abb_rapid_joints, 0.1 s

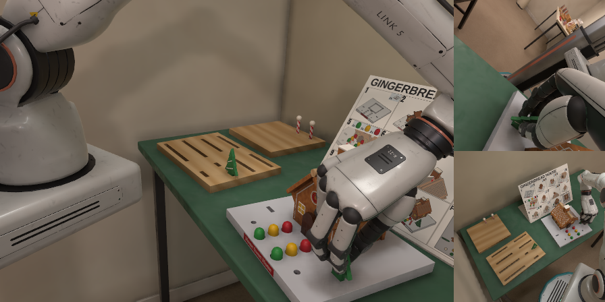R joints 60 48 80 -45 113 111, 277 -448 845, 10 22 -97, -86 50 3, 3, tips 21 54 176, 34 78 178, 9 79 177, -14 60 80, -31 60 73. Torso joints 523. Base. Camera -176 -561 1181, 75 55 -37, 60 -80 3
MoveAbsJ [60.2,48.0,79.7,-45.2,112.6,111.3], vmax, fine, tool0;
g_MoveTo 3.1;
Set_thumb [21.1,54.1,176.1];
Set_index [33.7,78.4,177.9];
Set_middle [8.8,78.6,177.5];
Set_ring [-14.1,60.0,79.8];
Set_little [-31.2,59.7,72.6];
Set_torso [523.4];
Set_base [0.0,0.0,0.0];

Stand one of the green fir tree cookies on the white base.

MoveAbsJ [60.2,48.5,79.7,-44.8,111.9,111.7], vmax, fine, tool0;
g_MoveTo 0.0;
Set_thumb [23.3,67.7,171.6];
Set_index [31.8,71.9,174.9];
Set_middle [8.3,71.8,174.4];
Set_ring [-14.2,60.3,79.4];
Set_little [-30.7,59.7,72.6];
